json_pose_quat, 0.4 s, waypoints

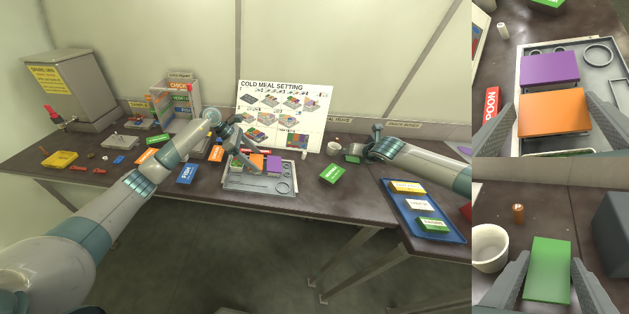R 820 -413 20, 73 -11 -67, -15 -99 0, 59. L 681 17 45, 1 -70 -72, -100 -3 1, 100. Base. Camera 140 13 542, 73 12 -67, 17 -99 0
{"right": {"position": [0.820, -0.413, 0.020], "rotation": [0.031, 0.912, -0.066, 0.404], "gripper": 0.059}, "left": {"position": [0.681, 0.017, 0.045], "rotation": [0.265, 0.665, -0.646, 0.266], "gripper": 0.100}, "base": [0.000, 0.000, 0.000]}

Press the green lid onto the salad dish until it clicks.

{"right": {"position": [0.811, -0.392, 0.072], "rotation": [0.030, 0.912, -0.064, 0.403], "gripper": 0.055}, "left": {"position": [0.698, 0.041, 0.085], "rotation": [0.240, 0.710, -0.594, 0.291]}, "base": [0.000, 0.000, 0.001]}
